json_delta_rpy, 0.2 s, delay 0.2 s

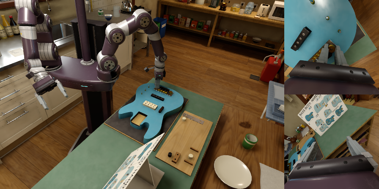R 377 43 1090, 48 72 -49, 64 -68 -37, 94. L -117 479 937, 1 0 -100, -97 -24 -1, 24. Base. Camera 965 549 1684, -78 -12 -61, -20 98 6

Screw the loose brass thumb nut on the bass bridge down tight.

{"right": {"position": {"x": 0.5, "y": 0.5, "z": -0.2}}, "left": {"position": {"x": 0.7, "y": 0.3, "z": -0.1}, "rotation": {"roll": 0.0, "pitch": 0.1, "yaw": 18.7}, "grip": 0.41}}
